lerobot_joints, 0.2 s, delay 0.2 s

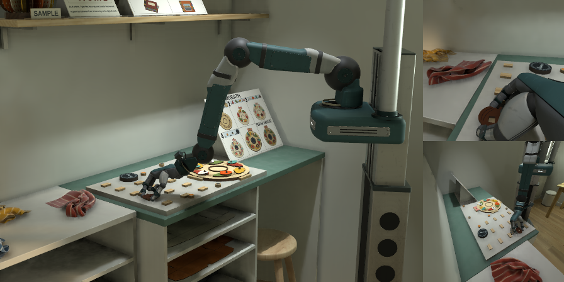R joints -5 73 94 -40 56, 691 86 33, 40 53 -74, 80 -60 0, 21, tips 15 22 125, 15 72 126, 6 44 74. Torso joints 767. Base. Camera 251 1897 676, 12 -96 -24, -99 -12 0
{"j1.pos": -4.5, "j2.pos": 72.9, "j3.pos": 94.0, "j4.pos": -40.4, "j5.pos": 56.1, "grip.pos": 22, "thumb_x.pos": 15.5, "thumb_y.pos": 21.7, "thumb_z.pos": 124.9, "index_x.pos": 15.2, "index_y.pos": 72.4, "index_z.pos": 125.7, "middle_x.pos": 6.2, "middle_y.pos": 43.5, "middle_z.pos": 74.2, "t1.pos": 767.2, "forward.pos": 0.0, "left.pos": 0.0, "turn_left.pos": 0.0}

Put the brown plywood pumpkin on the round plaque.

{"j1.pos": -4.5, "j2.pos": 72.8, "j3.pos": 94.0, "j4.pos": -40.4, "j5.pos": 56.1, "grip.pos": 6, "thumb_x.pos": 15.4, "thumb_y.pos": 25.9, "thumb_z.pos": 123.9, "index_x.pos": 15.2, "index_y.pos": 67.8, "index_z.pos": 124.8, "middle_x.pos": 6.2, "middle_y.pos": 43.5, "middle_z.pos": 71.1, "t1.pos": 767.2, "forward.pos": 0.0, "left.pos": 0.0, "turn_left.pos": 0.0}
